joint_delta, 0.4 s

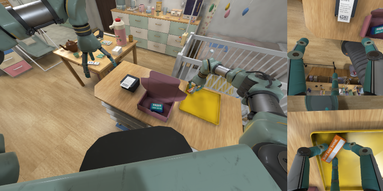R joints 71 51 -88 57 -119 87 -42, 549 -487 19, 0 0 -100, -93 -37 0, 46, tips 0 -30 147, 28 16 147, -27 15 147. L joints 107 28 -94 81 -116 119 -77, 555 159 317, 0 0 -100, 0 -100 0, 142, tips 0 82 147, 71 -41 147, -71 -41 147. Torso joints 417. Base. Camera 100 -12 624, 59 -9 -80, -14 -99 0

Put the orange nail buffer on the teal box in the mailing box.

R499500501499502499499477t500509497i488492496m512493496 B500500500
